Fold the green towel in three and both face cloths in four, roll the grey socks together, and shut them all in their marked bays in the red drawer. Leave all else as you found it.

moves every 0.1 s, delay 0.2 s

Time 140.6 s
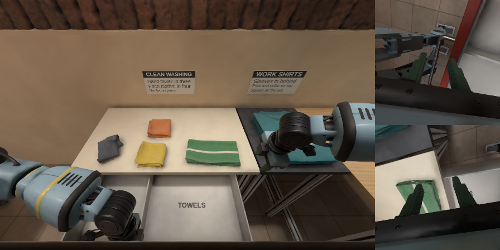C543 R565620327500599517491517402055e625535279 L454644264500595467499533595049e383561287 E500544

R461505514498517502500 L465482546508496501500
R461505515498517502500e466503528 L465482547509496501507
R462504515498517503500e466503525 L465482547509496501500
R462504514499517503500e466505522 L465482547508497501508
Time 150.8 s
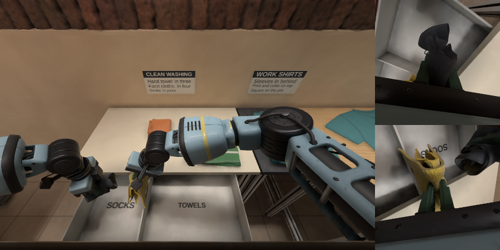C543 R451628313450587500413450500010e552557307 L416635307500600500472500596022e362548263 E500544

hold
hold
hold
hold
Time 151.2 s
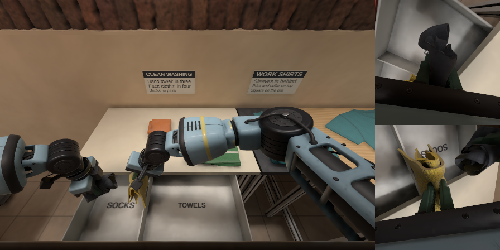C543 R451628313450587500413450500010e552557307 L416635307500600500472500596022e362548263 E500544

hold
R489503498500500509500 L497514500
R481507495500499515500 L495528501
R485519496500500511500 L495533500
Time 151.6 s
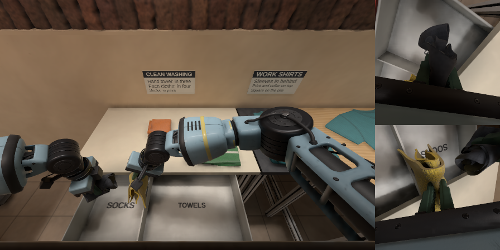C543 R451628313450587500413450500010e552557307 L416635307500600500472500596022e362548263 E500544

R495528499501500503500 L498530501
R506535499501500496500e494513495 L499527500
R516534500500500493500e497507497 L500524499
R525530501500500492500 L501521498
